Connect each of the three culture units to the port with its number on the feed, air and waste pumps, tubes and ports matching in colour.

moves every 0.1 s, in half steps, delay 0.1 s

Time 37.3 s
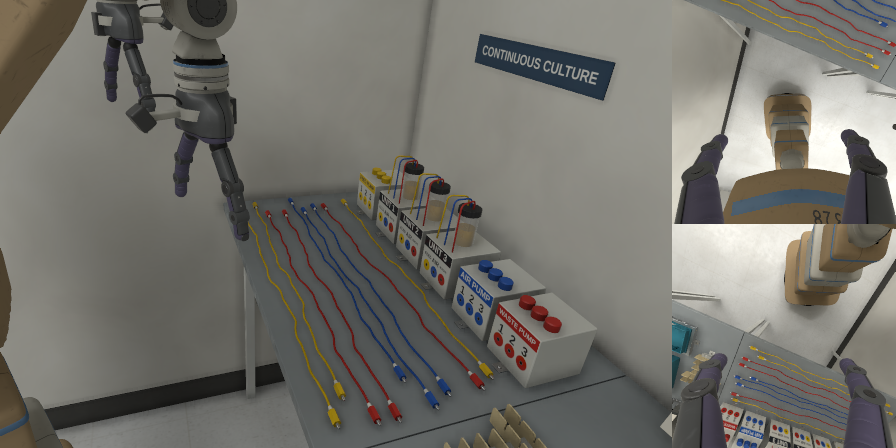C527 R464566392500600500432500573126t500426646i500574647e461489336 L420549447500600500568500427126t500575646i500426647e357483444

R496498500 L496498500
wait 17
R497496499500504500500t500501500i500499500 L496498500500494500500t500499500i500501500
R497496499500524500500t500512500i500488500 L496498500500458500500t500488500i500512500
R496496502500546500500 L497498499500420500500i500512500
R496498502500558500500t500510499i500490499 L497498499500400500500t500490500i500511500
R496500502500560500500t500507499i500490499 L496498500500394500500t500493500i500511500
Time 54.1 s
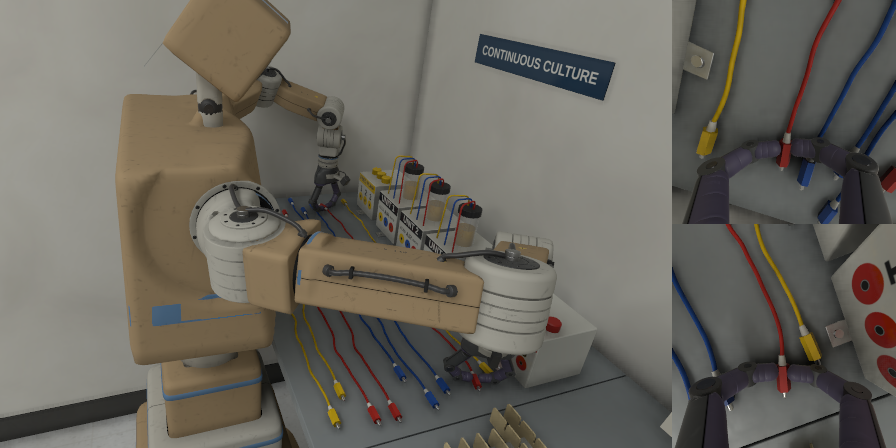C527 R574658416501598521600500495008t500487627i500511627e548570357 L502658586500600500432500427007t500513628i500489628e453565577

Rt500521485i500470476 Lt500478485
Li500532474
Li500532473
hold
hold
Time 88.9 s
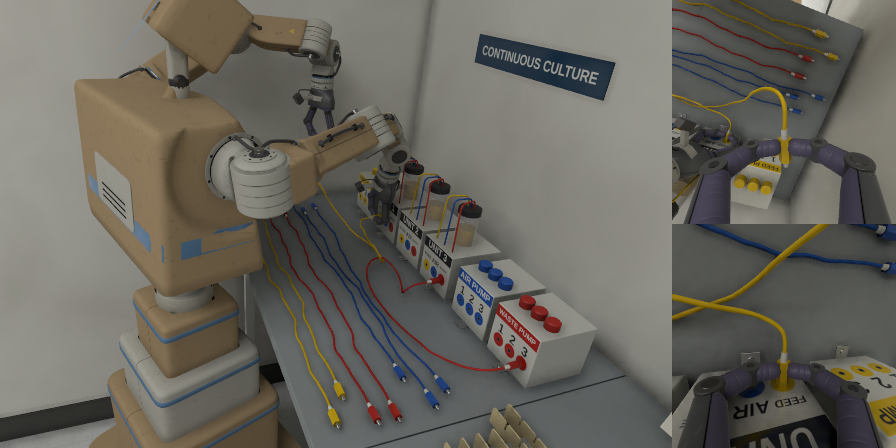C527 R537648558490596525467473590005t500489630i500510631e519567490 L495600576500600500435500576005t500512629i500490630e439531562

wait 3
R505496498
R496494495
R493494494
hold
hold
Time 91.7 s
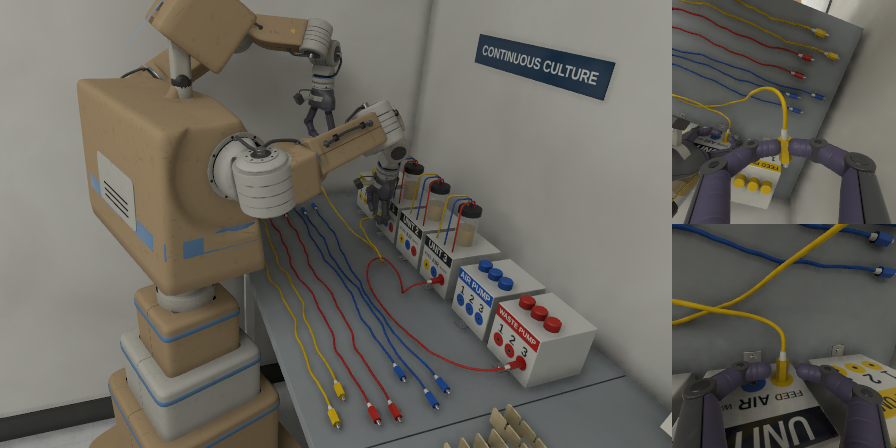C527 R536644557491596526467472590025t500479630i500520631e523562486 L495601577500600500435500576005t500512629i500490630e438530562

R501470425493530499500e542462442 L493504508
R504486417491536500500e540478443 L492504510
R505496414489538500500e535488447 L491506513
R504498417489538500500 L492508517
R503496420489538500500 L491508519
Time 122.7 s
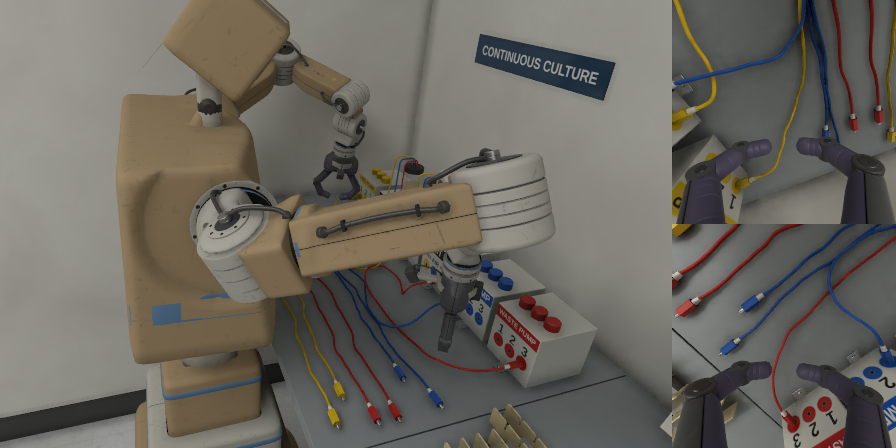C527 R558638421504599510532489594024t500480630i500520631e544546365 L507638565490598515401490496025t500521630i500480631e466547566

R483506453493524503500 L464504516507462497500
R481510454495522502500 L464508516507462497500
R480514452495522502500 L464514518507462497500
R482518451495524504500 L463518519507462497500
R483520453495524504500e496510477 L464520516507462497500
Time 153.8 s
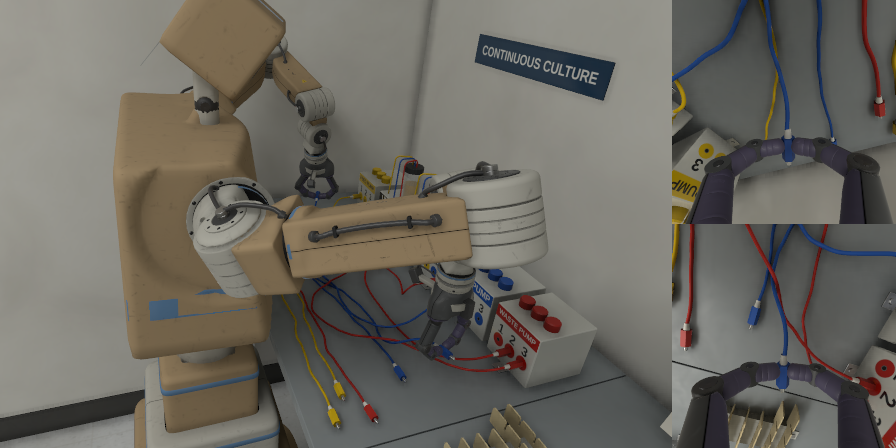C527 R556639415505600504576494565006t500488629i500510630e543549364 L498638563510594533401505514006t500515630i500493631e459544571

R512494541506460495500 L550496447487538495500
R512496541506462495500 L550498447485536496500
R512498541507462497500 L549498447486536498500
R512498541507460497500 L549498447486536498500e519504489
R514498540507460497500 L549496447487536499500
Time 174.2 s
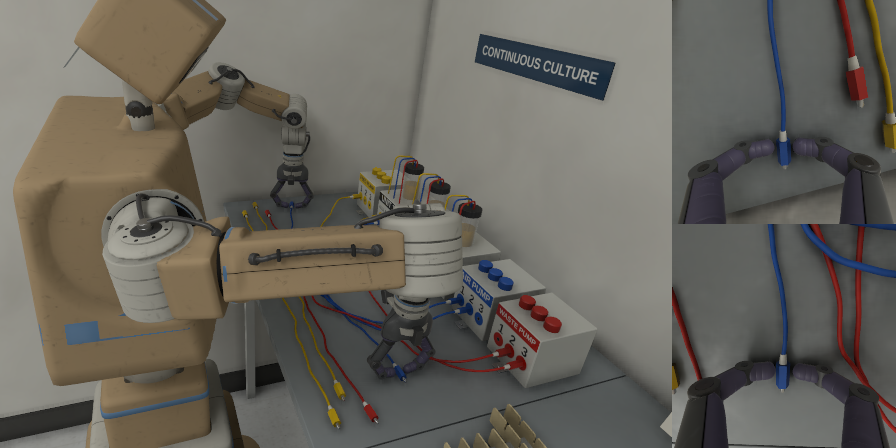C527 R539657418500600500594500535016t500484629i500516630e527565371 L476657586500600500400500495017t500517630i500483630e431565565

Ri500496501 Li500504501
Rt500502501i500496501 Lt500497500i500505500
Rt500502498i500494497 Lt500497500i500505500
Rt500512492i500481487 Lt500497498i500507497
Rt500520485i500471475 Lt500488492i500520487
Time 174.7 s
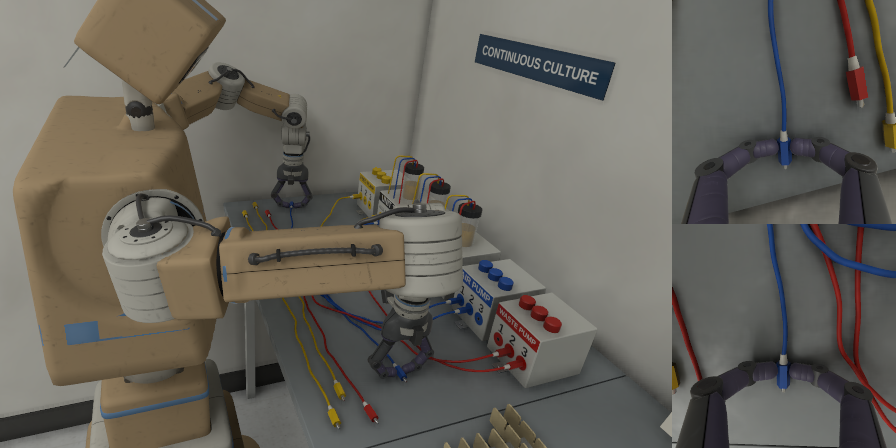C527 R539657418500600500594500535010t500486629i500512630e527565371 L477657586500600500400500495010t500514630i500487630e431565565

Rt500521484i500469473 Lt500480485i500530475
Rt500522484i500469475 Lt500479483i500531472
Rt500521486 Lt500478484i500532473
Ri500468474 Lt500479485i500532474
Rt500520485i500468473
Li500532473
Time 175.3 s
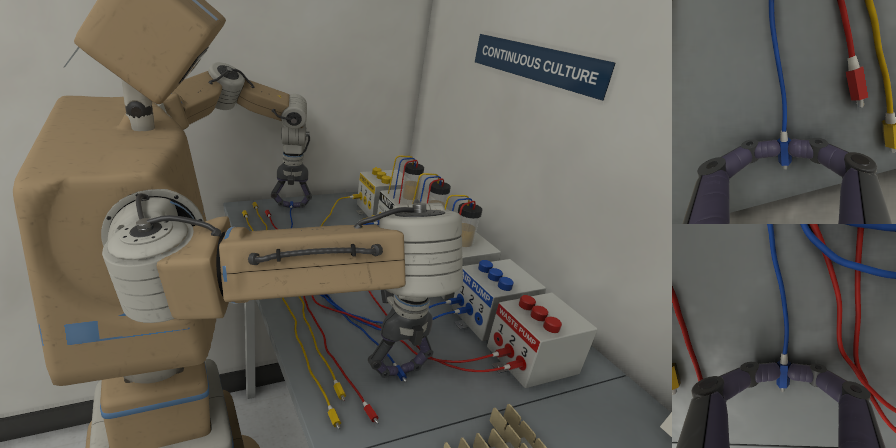C527 R539657418500600500594500535006t500489628i500511629e527565371 L476657586500600500400500495006t500512628i500489629e431565565

R497500499 L497498497
R497484499 L498486496
R498464501 L499468494
R500446504501492497500 L504444489499504498500
R502442505502480495500 L507432481499510498500
R507454506502470495500e494466505 L516430473500520496500
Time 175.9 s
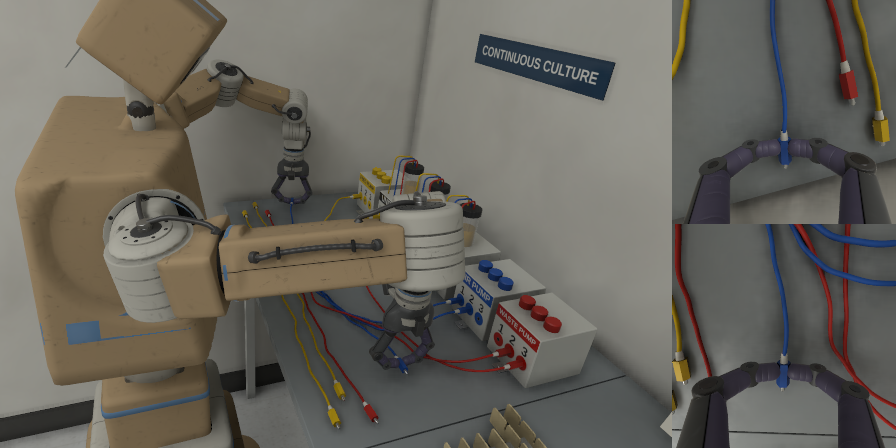C527 R539652419500600500593500537006t500488628i500511630e527562370 L477652585500600500400500496005t500512628i500490630e430562565

R511470506502464495500e494474507 L526434464500528496500
R514482507505462496500e496484502 L531450462499532494500
R516484506505460496500t500521484i500468471 L533466461499534494500
R515484504504462494500 L533482461499534492500
R513482505506462493500 L531490462497534493500
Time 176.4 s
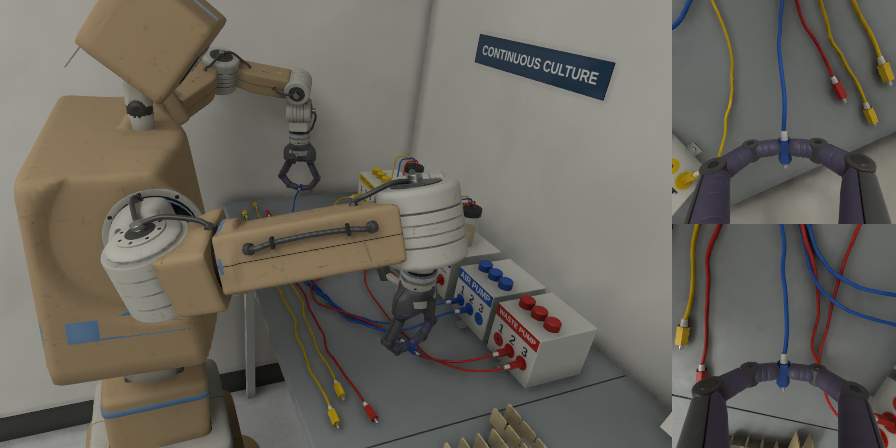C527 R543644421504600504577494563006t500488629i500511630e526555370 L484639577505600499402505519005t500512628i500490630e430555564

R511482506506462495500 L529498463497532493500i500532471
R513482505505462496500 L531498462497532493500
R513482505505462496500 L531498462497532493500
R512484503507464497500 L528498465498530495500
R510488502505472498500 L520500471498524495500
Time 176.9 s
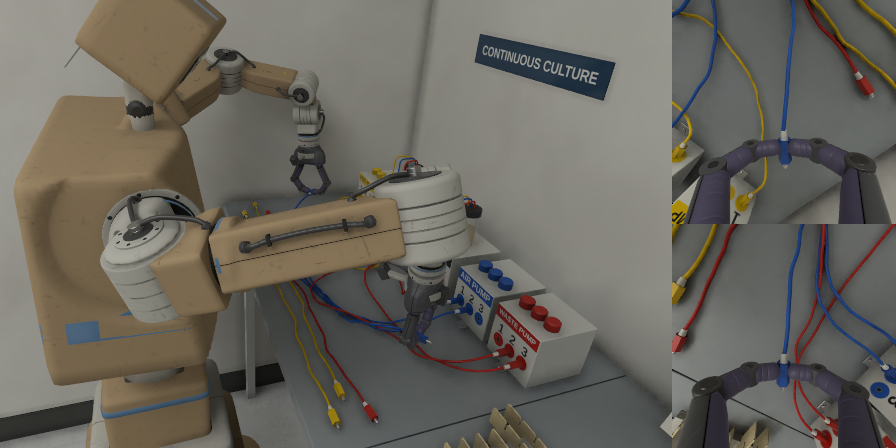C527 R547640424506599510551488585006t500488629i500511630e525553368 L493638568511599494412512547005t500512628i500490630e433555562

R507490501504480498500 L514498478498518496500
R502492499502488499500 L508496488
L502496495
R499498498
hold
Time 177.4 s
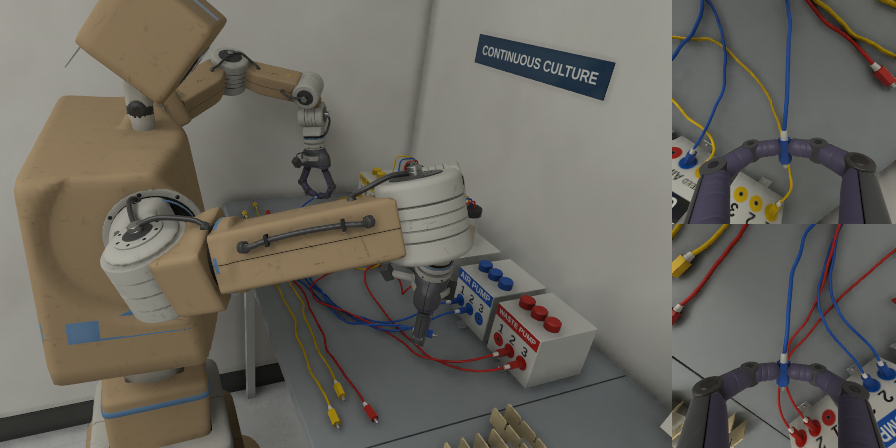C527 R548638424506599514536485592006t500488629i500511630e525552366 L496638564512599492420514558005t500512628i500490630e436555561

hold
hold
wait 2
B502500500
B509501500
B519502500
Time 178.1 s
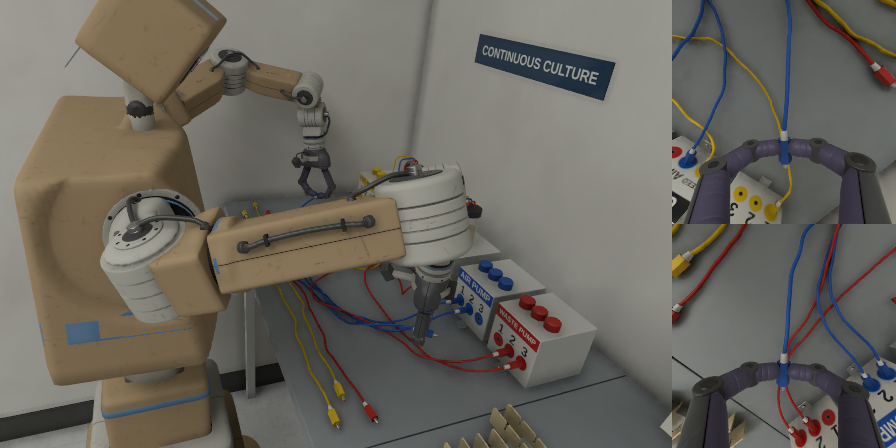C527 R549638425506599514537485592006t500488629i500511630e525552366 L497638564512599492419515557005t500512628i500490630e436555561

B528503501
B535504501
B537504501
B537504500
B535503500
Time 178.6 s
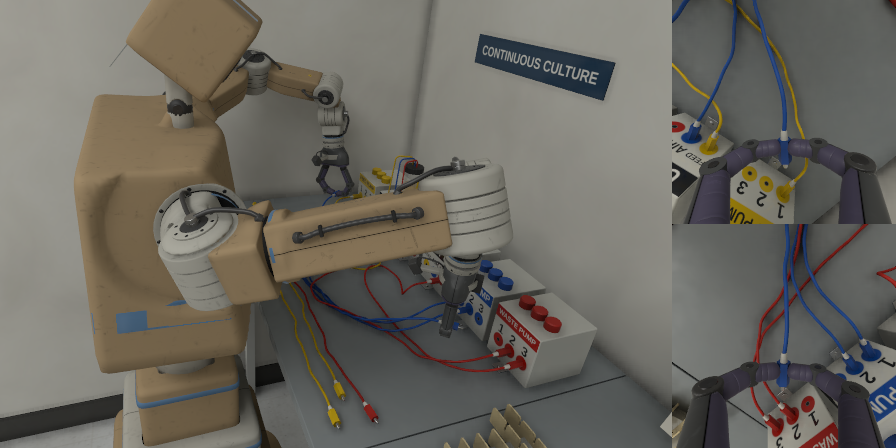C527 R563639432505599514536485592006t500488629i500511630e538552373 L511639572512599492419514557005t500512628i500490630e448555567

B528503500
Ri500468470 B519502501
hold
hold
hold
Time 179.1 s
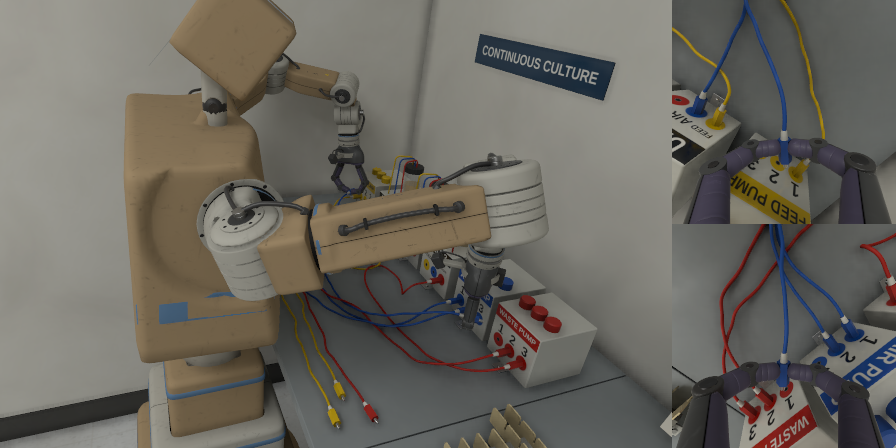C527 R572638437505599514536485592006t500488629i500511630e549552378 L520638576512599492419514557005t500512628i500490630e458555573

Li500532470
hold
hold
hold
hold
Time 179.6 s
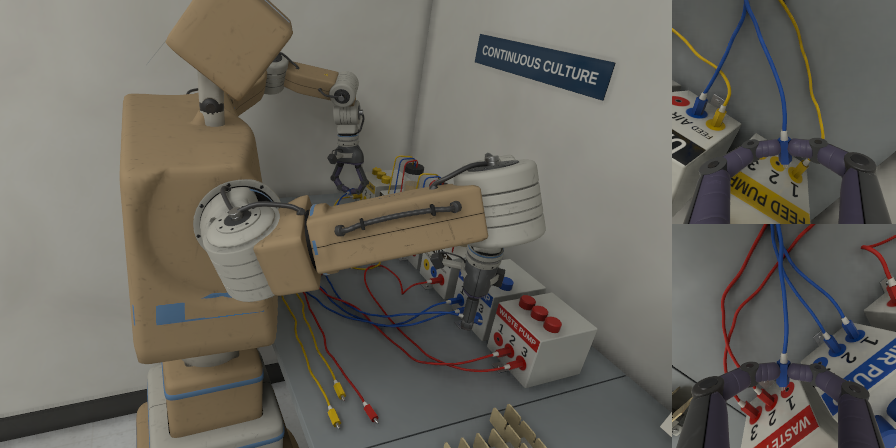C527 R572638437505599514536485592006t500488629i500511630e549552379 L519638576512599492419514557005t500512628i500490630e459555573

hold
hold
R497498499500496500500 L504498480500504500500
R498498501502492499500 L513498461499508498500
R499498503502488499500 L524496437499512498500
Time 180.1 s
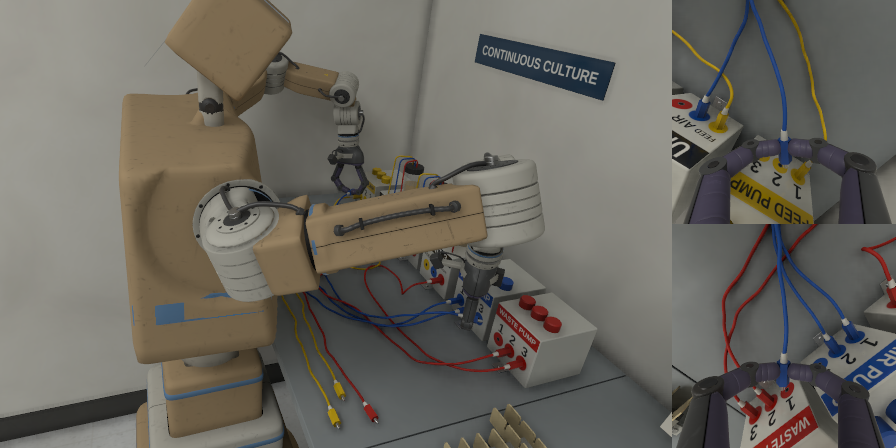C527 R572638437505599514535485593006t500488629i500511630e549552379 L520638574512599491420515558005t500512628i500490630e459555573

R499498503504484498500 L530496416498514496500
R498498505504480498500 L535496403497518497500
R496496506504476500500 L536496396497520497500
R497496508504476500500 L537496398497520497500e549496467
R497498508506476499500 L537498398497518497500e551494462
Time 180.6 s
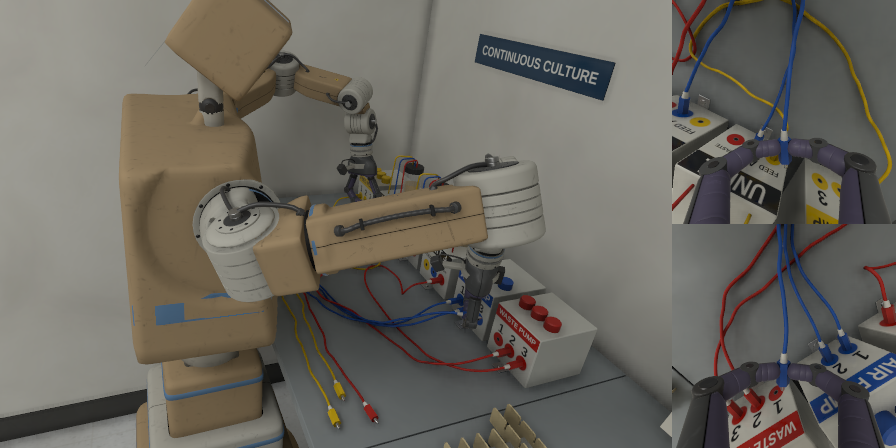C527 R572638439503598518519482597006t500488629i500511630e549552378 L529638552513598488430517569005t500512628i500490630e467555568

R497498508505476498500 L538496399496518495500
R497498508504474500500 L536498396496520495500
R497496508504474500500 L539498397497520497500
R497498508504476500500 L538498399497520497500
R497498508504474500500 L537496398495520498500
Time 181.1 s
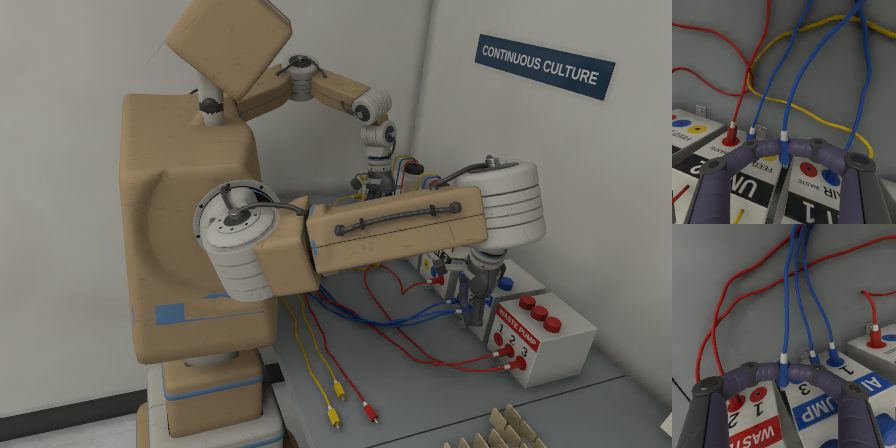C527 R571638441499598522497478598006t500488629i500511630e549552378 L540638526512598483443521579005t500512628i500490630e480554558

R495498509504474500500 L535496398495518498500
R498496510504474500500 L536496400497518497500
R498496510504476500500 L538498399496520495500e545504420
R498498510504478500500 L538498399494520496500
R496498506504480500500 L535498407497518497500
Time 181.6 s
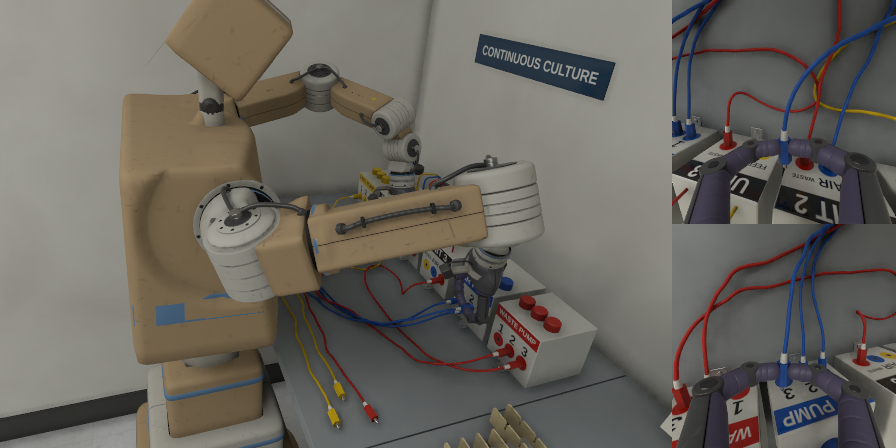C527 R571638444494597525476474593006t500488629i500511630e549553380 L550639500511597477458525587005t500512628i500490630e492556541

R495498504503484501500 L526498427497514497500
R497496503503490501500 L517496446497510497500
L507496473t500479485i500532469
R496496502500498500500
Ri500468469 L496498500500500500500
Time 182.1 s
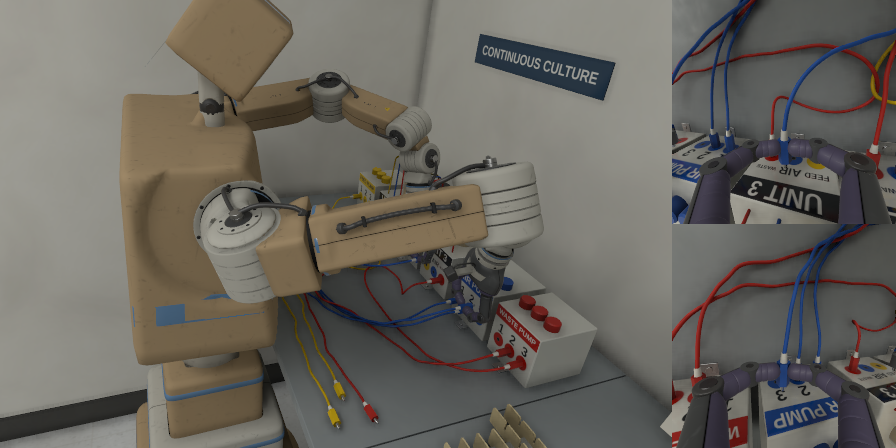C527 R571638445490596526467472590006t500488629i500511630e549553381 L556638486510596474466527590005t500512628i500490630e498557525

hold
hold
hold
hold
R496498502 L495498504
R497498503 L496498506
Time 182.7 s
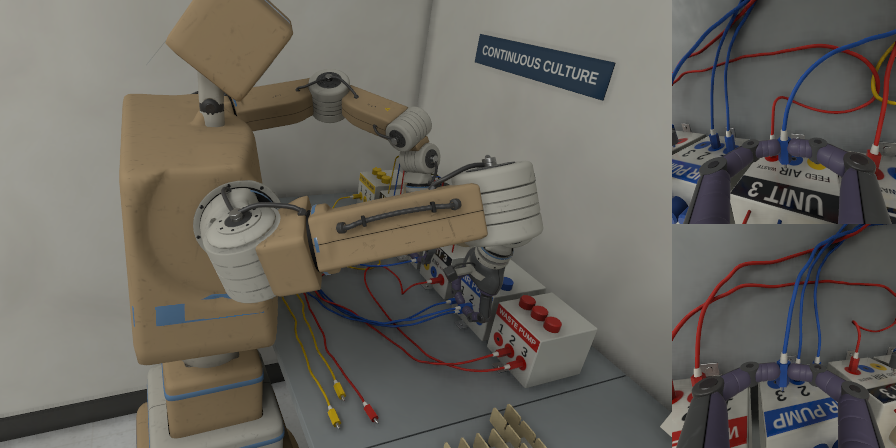C527 R571638445490596526466472590006t500488629i500511630e549553381 L556638486509596474467527590005t500511629i500490630e499557525

L495498504
R496496502
hold
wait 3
R498508501 L499510503
R501522502 L501522502
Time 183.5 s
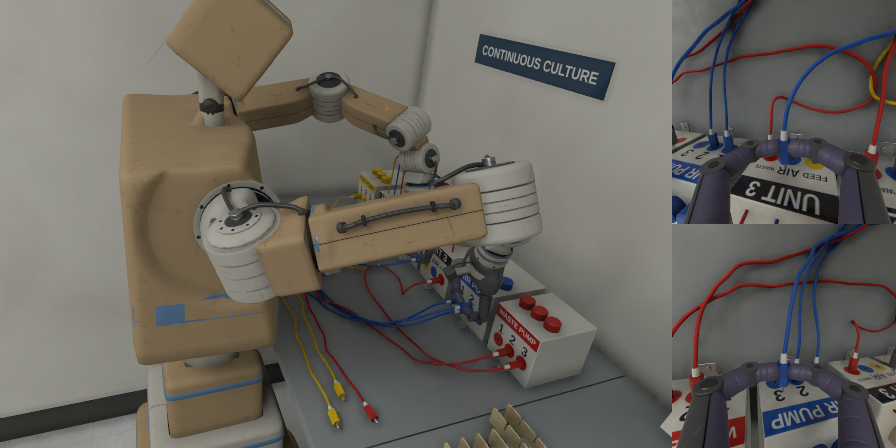C527 R571638445490596526466472590006t500488629i500511630e549553382 L556638486509596474466527590005t500511629i500490630e498557526

R504538505 L503536503
R507542506 L506542504
R511534506 L510536507
R514518507 L514520507
R516506506 L516506506
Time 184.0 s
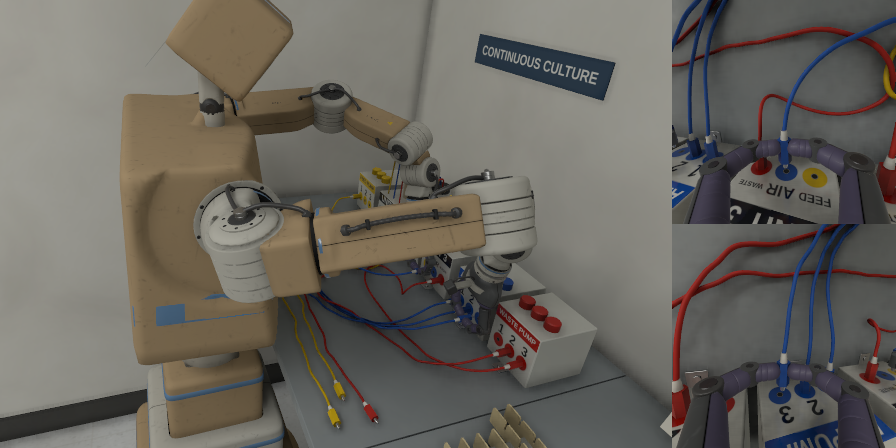C527 R573647446490596526466472590006t500488629i500511630e550559385 L558647487509596474466527590005t500511629i500490630e500563523

R514500507 L514500507
R511498506 L511498506
R510496507 L510496507
R511496506 L510496507
R514496507 L512496508
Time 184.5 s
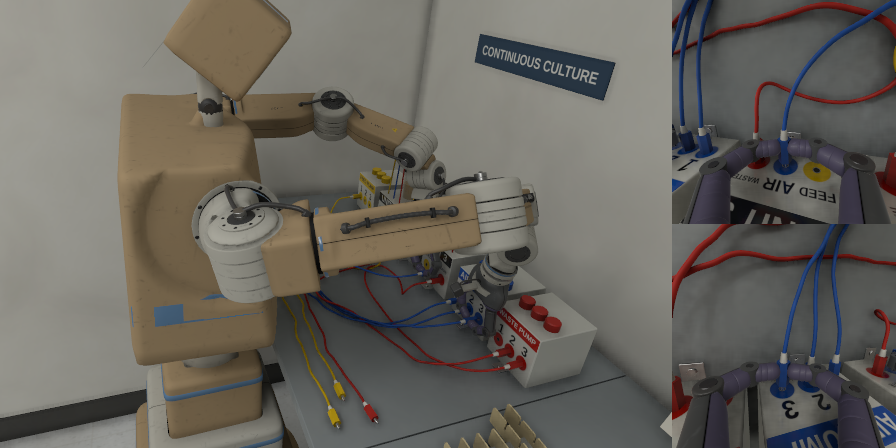C527 R576648447490596526466472590006t500488629i500511630e550561389 L561648488509596474467527590005t500511629i500490630e501566518

R517496508 L513496509
R517496508t500520485 L515496509
R519496509t500521483i500468471 L516496510t500479483i500532471
R519496509 L515498509
R519496509 L513496509
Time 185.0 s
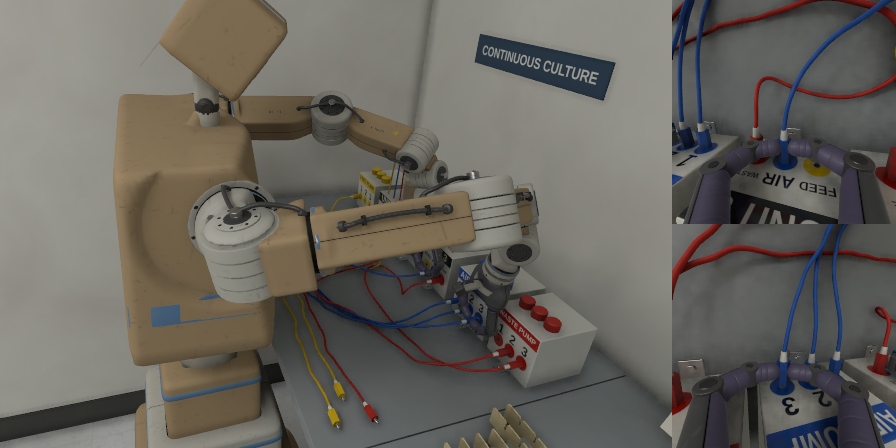C527 R577648448489596526466472590006t500488629i500511630e549561391 L563649489509596474467527590005t500511629i500490630e502567514

L515496509
R517496508
hold
hold
hold
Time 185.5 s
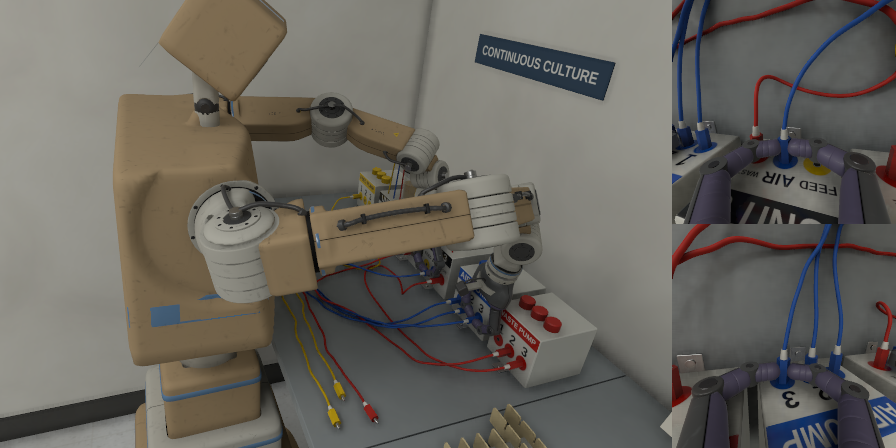C527 R579648448490596526467472590006t500488629i500511630e549562392 L563649489509596474467527590005t500512629i500490630e502568513

R501498502 L502498505
R493496499 L492498501
R491496500 L489496500
hold
hold
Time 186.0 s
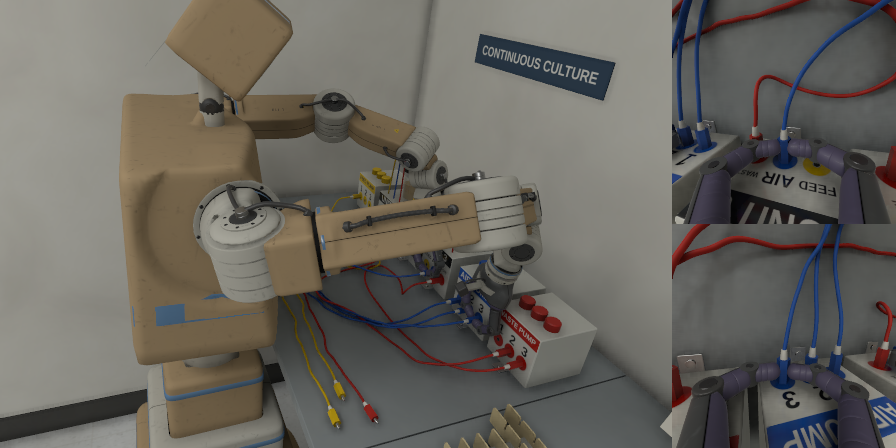C527 R579648448490596526467472590006t500488629i500511630e550561390 L563649489510596474466527590005t500511629i500490630e501566517

hold
Rt500512492i500481487 Lt500488492i500519487
Rt500501500i500499500 Lt500500499i500501500
Rt500498500i500502500 Lt500502500i500498500
R493498499t500496500i500504500 Lt500504500i500496500
Rt500491500i500509500 Lt500509501i500491500
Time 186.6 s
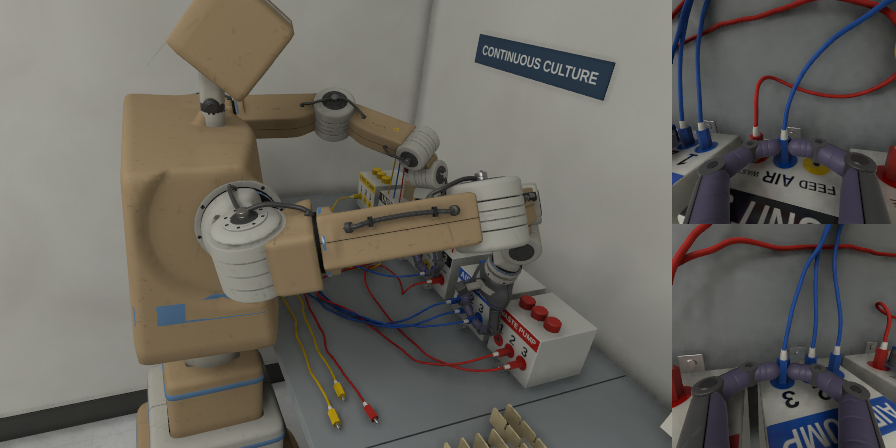C527 R578648448490596526466472590008t500487629i500511630e550560389 L562648489510596474466527590007t500513629i500489630e501566518

Rt500491500 Lt500510501i500490500
Rt500496500 Lt500505501i500494500
hold
Rt500501501 Lt500498500
Lt500499500
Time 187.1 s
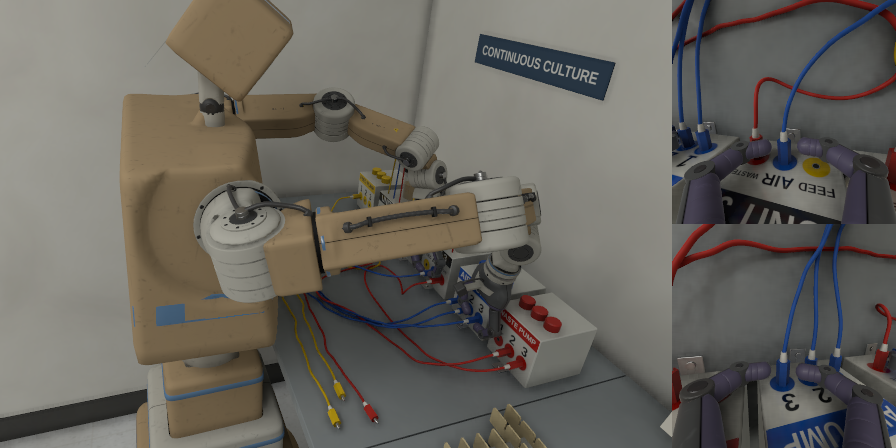C527 R578648448490596526466472590025t500479630i500520630e550561389 L562648489509596474466527590025t500521630i500480630e501566518

R497490497 L493488503
R496478495e496482502 L490472507
R492464488499502498500 L480456520500496500500
R487450482497506499500 L466448537503488501500
R480452476497514499500 L454454558503478503500e474460578
R473468475495522498500 L447470572505470502500
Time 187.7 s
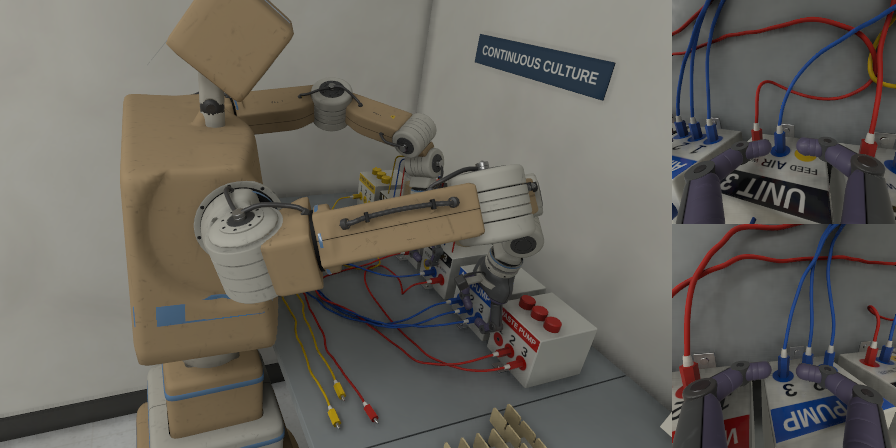C527 R577642446491596526468473591025t500479630i500520630e549555386 L559641492510596476463527589025t500521630i500480630e499560525

R469484475493528499500 L442486581506464504500
R467492475493530499500 L441496584506464504500
R466494474494530501500 L441498584504462505500
R465494476494530501500 L443498583505462506500
R465496476492530501500 L443496583505462506500
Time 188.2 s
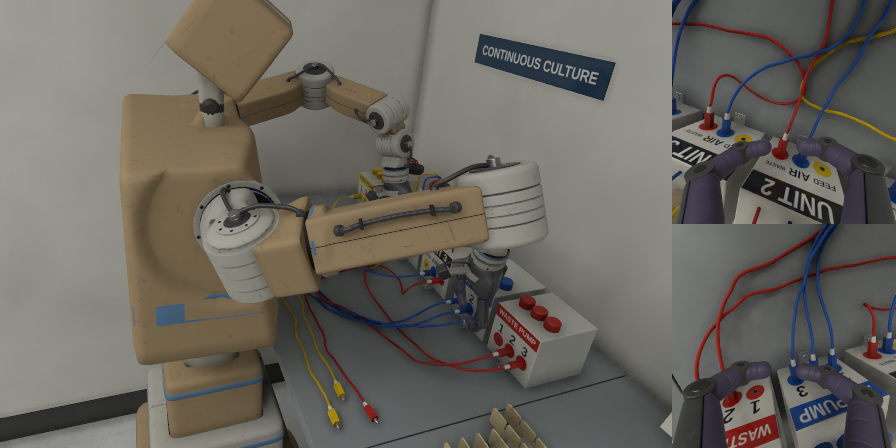C527 R570638439498597522489478597025t500479630i500520630e549552376 L546638512515598484438522575025t500521630i500480630e488556548

R467496475491530500500 L442498581505464506500e457496550
R467496475492530501500 L442498581505464506500e455496547
R466498474492532501500 L443498583505462506500e454494543
R466498474492530501500 L445498582503462507500e453486537
R467498475492530501500 L445498582503462507500e453486532
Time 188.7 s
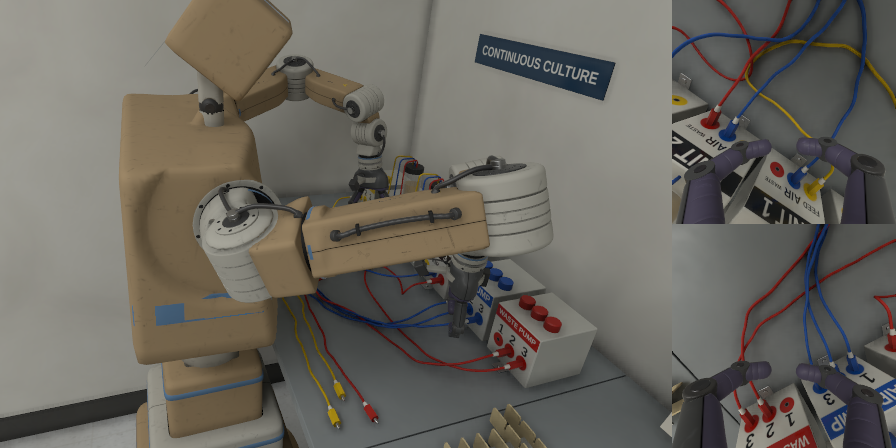C527 R562638433503599515516484597025t500479630i500520630e548551372 L531638534514599492416516551025t500521630i500480630e475555562

R467500475493530503500 L443496583503462507500
R467502475493530503500 L443496583503462507500e453494528
R468506473493530503500 L443498583502462510500e457488522
R466510474493530503500 L447496581501464508500
R469516475494530505500 L447496581501464508500
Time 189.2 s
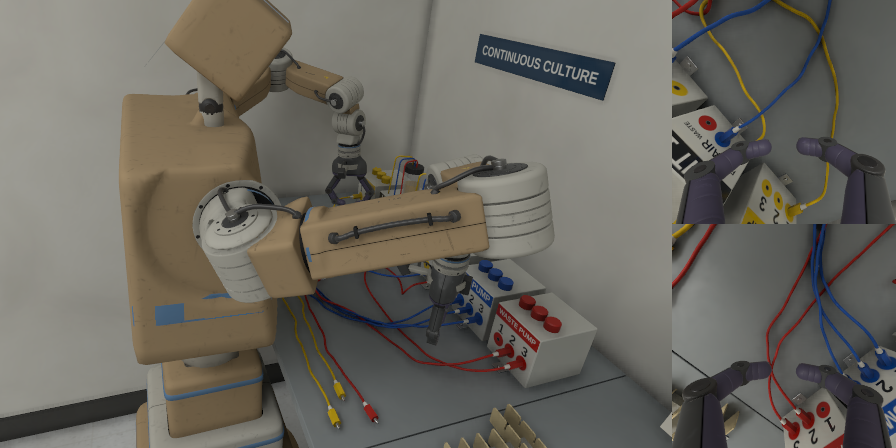C527 R555638426504600508542491590025t500479630i500520630e548550370 L517638555509600498402509520025t500521630i500480630e461552571

R469520475494530505500 L445498582501462508500
R469522475494530505500 L446498579501462508500
R470522476495528504500 L447498577501464508500
R475518478495524504500 L453496567501468506500
R481512482497518503500 L464496551502476504500
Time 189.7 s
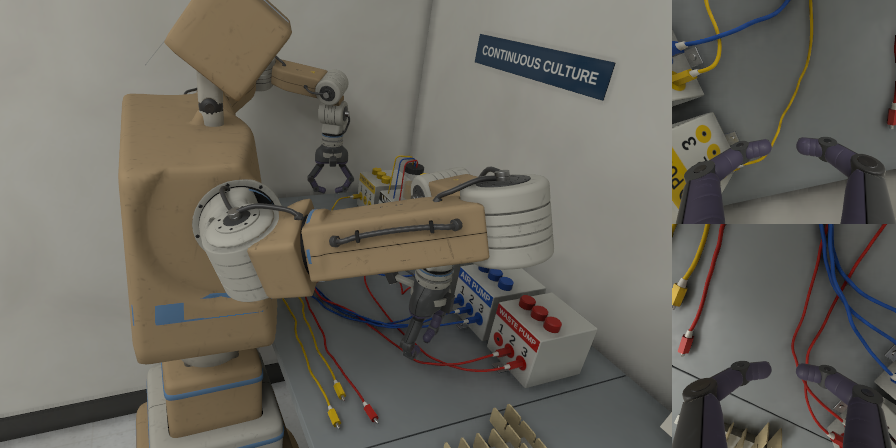C527 R547644420502600502564497577025t500479630i500520630e549554370 L503638576502600500401502488025t500521630i500480630e450555576

R486506489499510503500 L477496532502486504500
R493502494 L489496514
R498500496500502500500 L496496502501498502500
R499498498
hold
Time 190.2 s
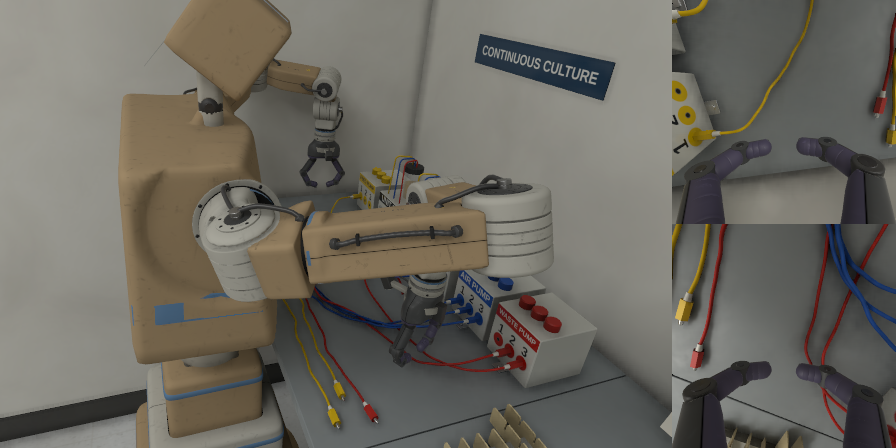C527 R544646418500600500571500571025t500479630i500520630e549555369 L498638584500600500403500476025t500521630i500480630e447556577

hold
hold
L500496496
R500498496 L502496495e509494496
L501496493e509494496
Le505496498
